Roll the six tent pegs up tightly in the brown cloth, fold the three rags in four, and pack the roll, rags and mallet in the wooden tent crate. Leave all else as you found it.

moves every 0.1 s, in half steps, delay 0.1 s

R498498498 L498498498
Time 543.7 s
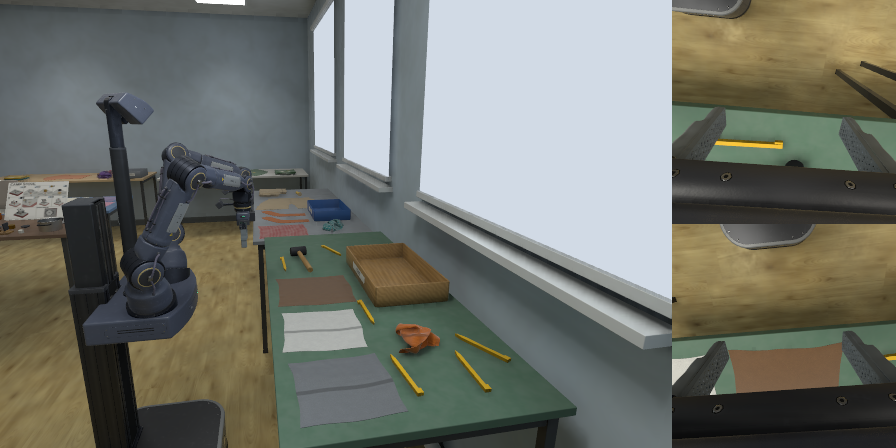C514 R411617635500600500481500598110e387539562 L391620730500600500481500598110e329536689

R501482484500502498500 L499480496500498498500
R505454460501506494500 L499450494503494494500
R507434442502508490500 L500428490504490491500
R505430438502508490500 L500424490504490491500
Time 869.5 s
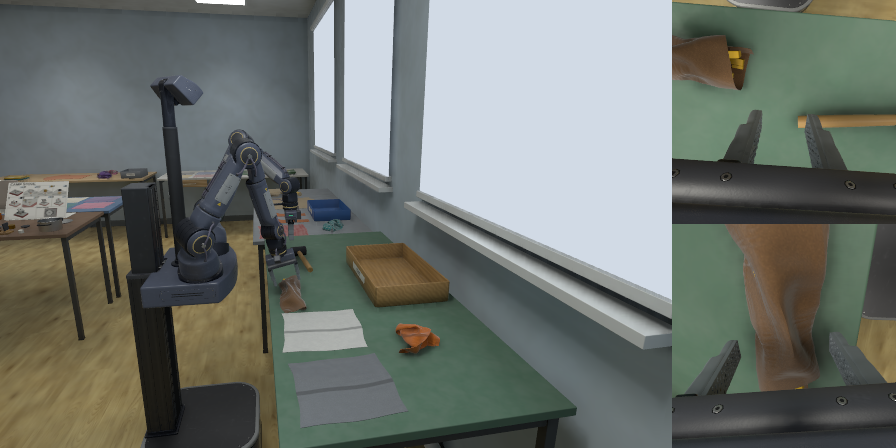C514 R452657633517597519404521482092e423527602 L451626681500600500482500598041e394523713

R502498500496500522508
R502502502496500524500
R500502502496500522500
R500502500497500514500
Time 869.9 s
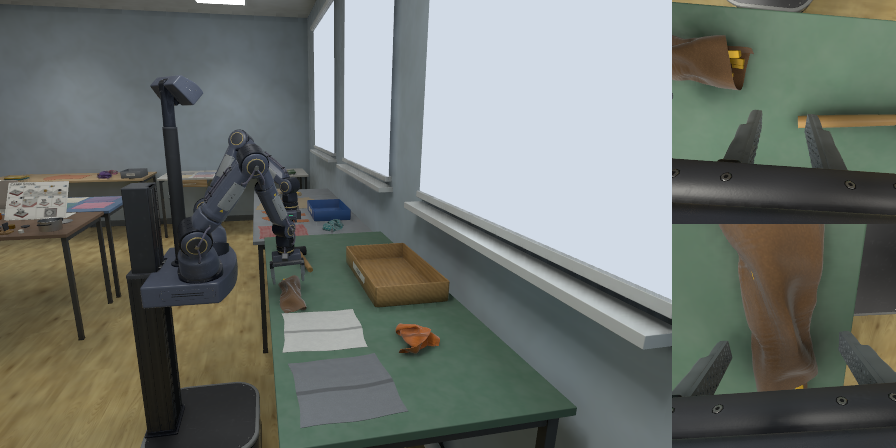C514 R453657633501599515402504482104e432532588 L451626681500600500482500598041e394523713

R498500500
hold
hold
hold
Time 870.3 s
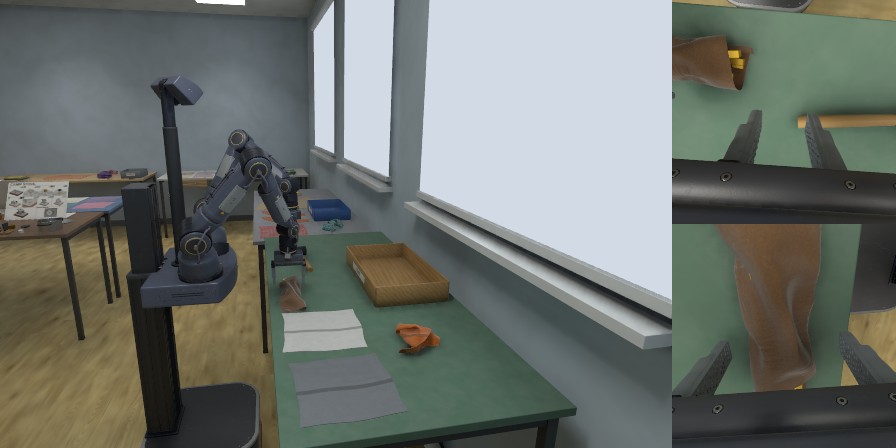C514 R453657633497599514402500482104e434534586 L451626681500600500482500598041e394523713

R498504500
R500508500
R500510500
R500510500
R498512500
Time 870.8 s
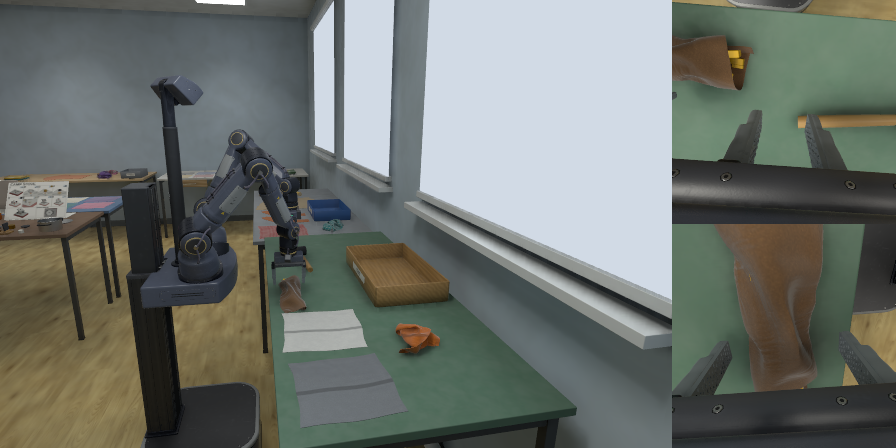C514 R454659633497599515402500482104e435535587 L451626681500600500482500598041e394523713

R498510500
R500510500
R500510500
R498510500
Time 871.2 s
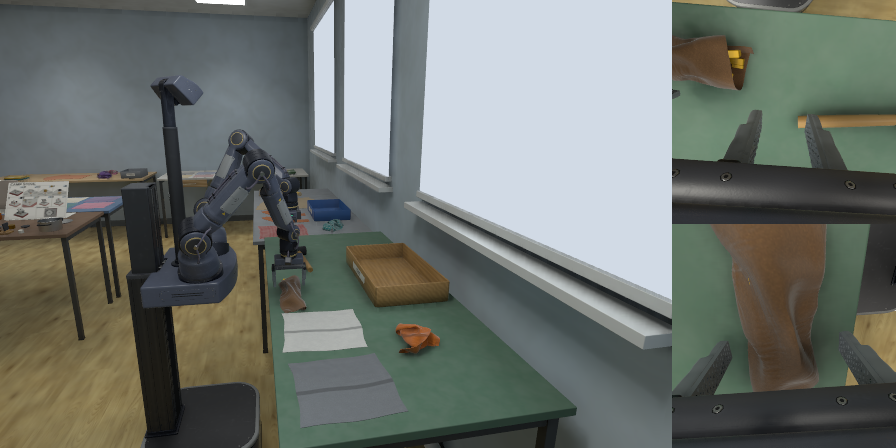C514 R454661633497599515402500482104e437536588 L451626681500600500482500598041e394523713

R498510500
R500510500
R500510500
R500510500
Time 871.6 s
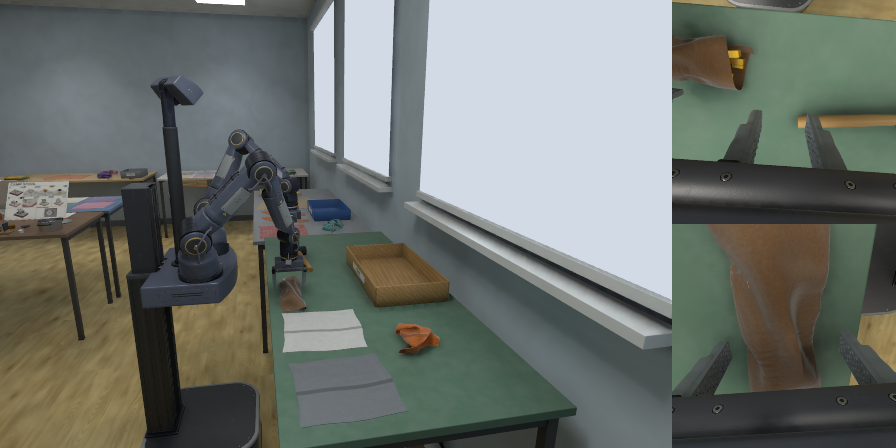C514 R454664633497599514402500482104e438538589 L451626681500600500482500598041e394523713

R498510500
R498510500
R500510500
R500512500
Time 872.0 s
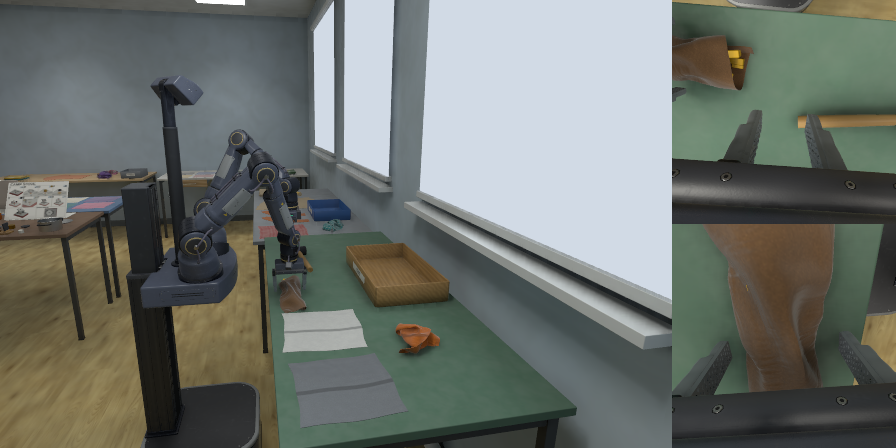C514 R454666633497599514402500482104e440539591 L451626681500600500482500598041e394523713

R500512500
R500510500
R500508500
R498506500
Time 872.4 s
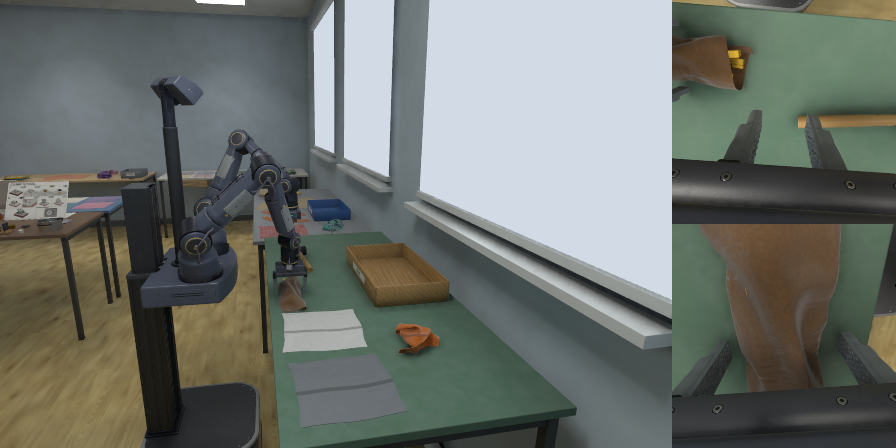C514 R454669634497599514402500482104e441541592 L451626681500600500482500598041e394523713

hold
hold
R498500500500498498489
hold
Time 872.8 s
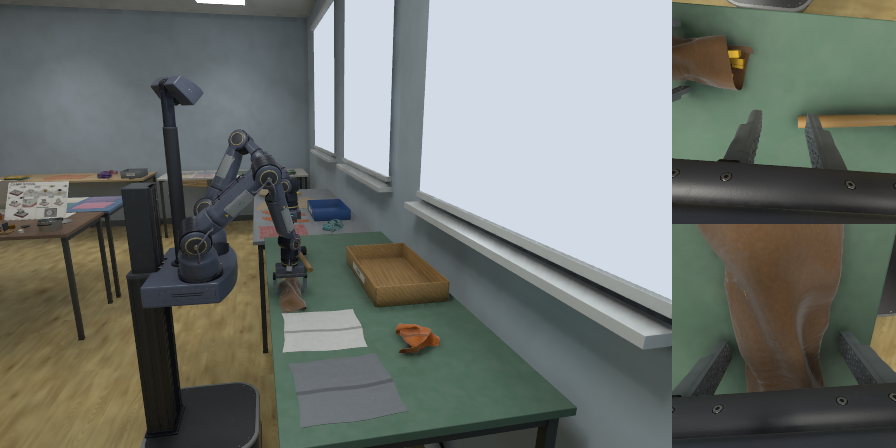C514 R454670634497599515402500482104e442542593 L451626681500600500482500598041e394523713

R498500500500500500478
hold
R498498500502500500480
hold
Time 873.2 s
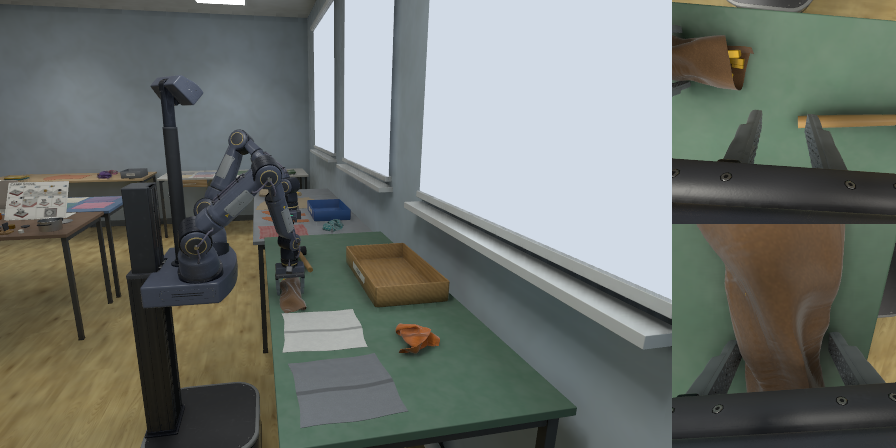C514 R454670634498599515402500481082e442542593 L451626681500600500482500598041e394523713

R498498500500500500490
hold
R498500500500500500497
hold
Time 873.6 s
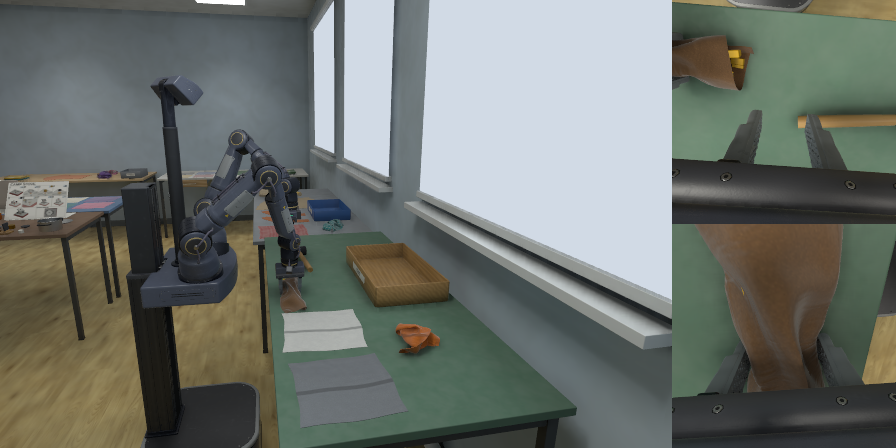C514 R454670634497599515402500481062e442542592 L451626681500600500482500598041e394523713

hold
hold
R498498500500500500492
hold
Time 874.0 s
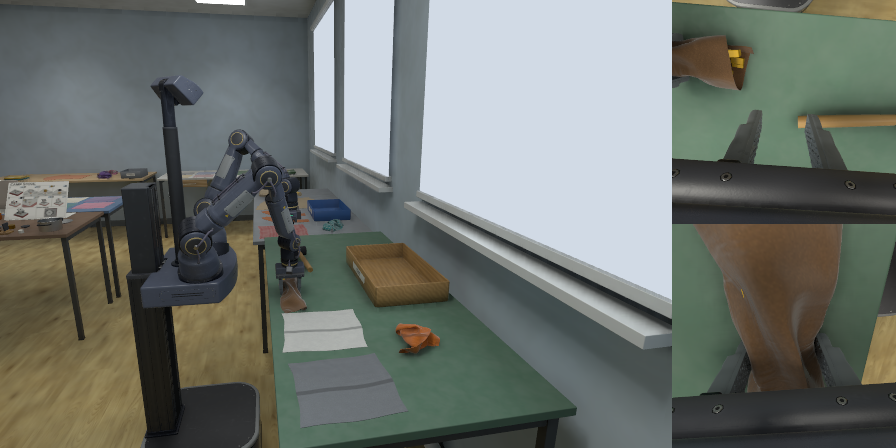C514 R454670634497599515402500481052e442542592 L451626681500600500482500598041e394523713

R498500500500500500492
hold
R498498500500500498492
R498498500
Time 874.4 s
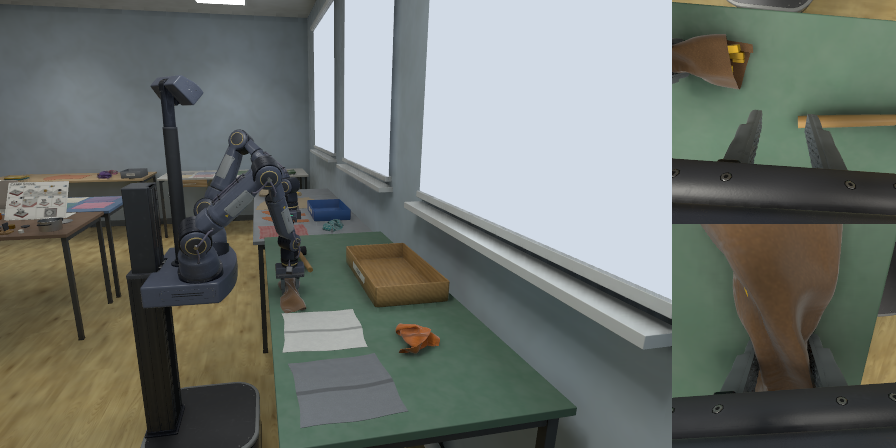C514 R454670634497599515402500481039e442542592 L451626681500600500482500598041e394523713

R498500500500500500492
hold
hold
hold
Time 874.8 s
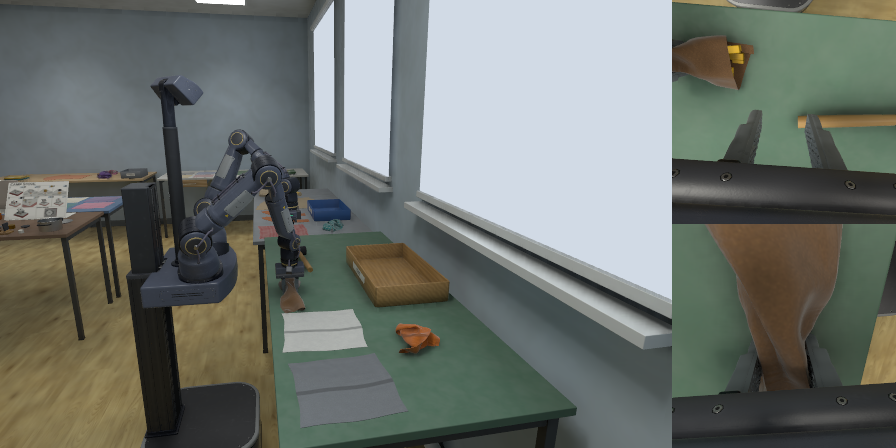C514 R454670634497599515402500481038e442542592 L451626681500600500482500598041e394523713

hold
hold
hold
hold
